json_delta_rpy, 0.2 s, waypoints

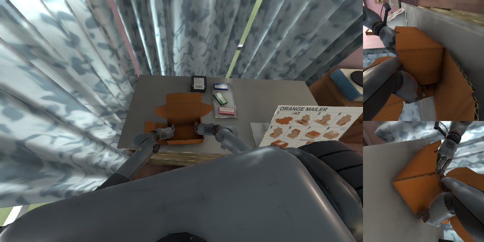R 399 -214 812, 58 -7 -81, 24 97 9, 8, tips 16 33 123, 24 57 124, 6 59 124, -14 62 121. L 450 -14 813, 74 -19 -64, 25 97 0, 0, tips 14 -40 122, 24 -53 125, 6 -53 123, -13 -52 121. Base. Head -14 62. Camera 110 -17 1528, 46 -11 -88, -24 -97 0

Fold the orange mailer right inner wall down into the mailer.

{"right": {"position": {"x": -9.2, "y": 4.1, "z": 7.7}, "rotation": {"roll": -5.8, "pitch": 10.5, "yaw": -0.6}, "grip": 0.00, "thumb": {"thumb_x": 1.1, "thumb_y": 5.8, "thumb_z": -1.1}, "index": {"index_x": -0.1, "index_y": -0.4, "index_z": -0.2}, "middle": {"middle_x": 0.0, "middle_y": -1.6, "middle_z": -0.9}, "ring": {"ring_x": -0.1, "ring_y": -0.2, "ring_z": -0.1}}, "left": {"position": {"x": -1.4, "y": 2.9, "z": -12.6}, "rotation": {"roll": 0.2, "pitch": 0.1, "yaw": -0.9}, "thumb": {"thumb_x": 8.5, "thumb_y": -36.1, "thumb_z": -20.5}, "index": {"index_x": -2.0, "index_y": 25.1, "index_z": -12.7}, "middle": {"middle_x": 0.0, "middle_y": 9.0, "middle_z": -4.7}, "ring": {"ring_x": -0.1, "ring_y": 3.7, "ring_z": -1.6}}, "base": {"forward": 0.1, "left": 0.0, "turn_left": 0.0}}
